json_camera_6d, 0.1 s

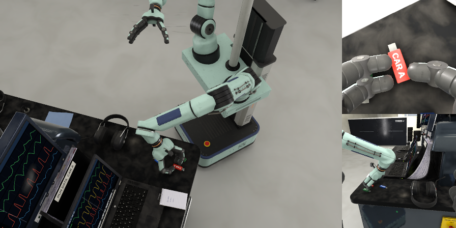R -110 -368 1633, -15 89 -43, -98 -8 16, 152, tips 0 -92 177, 15 90 178, -15 90 178. L 26 256 1641, 49 68 55, -63 71 -31, 18, tips 0 23 159, 15 -18 160, -15 -18 160. Camera 2546, -1 -50 -87
{"right": {"position": [-0.110, -0.368, 1.633], "rotation": [-0.108, -0.444, -0.889, -0.983, -0.084, 0.161], "gripper": 0.152, "thumb": [0.000, -0.092, 0.177], "index": [0.015, 0.090, 0.178], "middle": [-0.015, 0.090, 0.178]}, "left": {"position": [0.026, 0.256, 1.641], "rotation": [0.603, 0.191, -0.775, -0.629, 0.711, -0.314], "gripper": 0.018, "thumb": [0.000, 0.023, 0.159], "index": [0.015, -0.018, 0.160], "middle": [-0.015, -0.018, 0.160]}}

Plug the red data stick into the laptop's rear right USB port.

{"right": {"position": [-0.111, -0.368, 1.633], "rotation": [-0.108, -0.444, -0.889, -0.983, -0.084, 0.161], "gripper": 0.152, "thumb": [0.000, -0.092, 0.177], "index": [0.015, 0.090, 0.178], "middle": [-0.015, 0.090, 0.178]}, "left": {"position": [0.026, 0.257, 1.641], "rotation": [0.602, 0.188, -0.776, -0.629, 0.710, -0.316], "gripper": 0.010, "thumb": [0.000, 0.018, 0.159], "index": [0.015, -0.013, 0.160], "middle": [-0.015, -0.013, 0.160]}}
